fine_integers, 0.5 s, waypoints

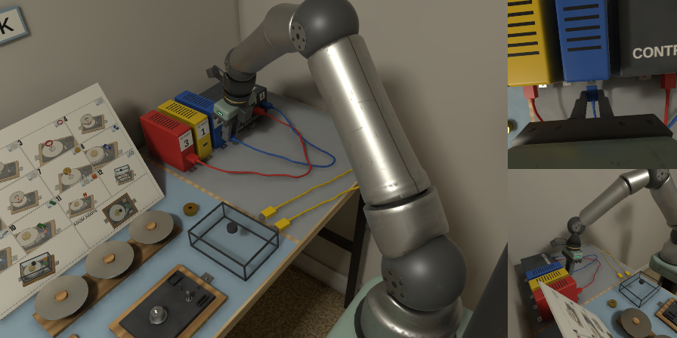R 631 -228 56, 26 0 -97, 1 -100 0, 20. Base. Camera -43 452 725, 51 -58 -64, -78 -63 -5
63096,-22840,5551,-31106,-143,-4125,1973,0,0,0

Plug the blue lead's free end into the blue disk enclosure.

64893,-22859,5535,-31101,-138,-4142,0,2,-36,-1
